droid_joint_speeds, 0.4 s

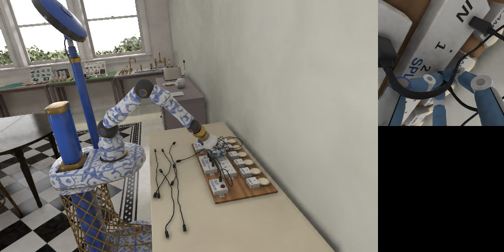R joints 27 44 19 102 34 -1 -56, 674 -89 60, 61 4 -79, 79 7 62, 4, tips 0 -6 143, 12 4 146, -11 3 146. Torso joints 566. Base. Camera 347 -1290 750, 12 92 -38, 98 -16 -9

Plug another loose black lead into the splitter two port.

[0.03, 0.02, 0.04, 0.02, -0.02, -0.05, -0.01, 1.00, 0.000, 0.008, -0.003, -0.010, -0.007, -0.007, 0.009, -0.005, -0.006, 0.000, 0.000, 0.000, 0.000]
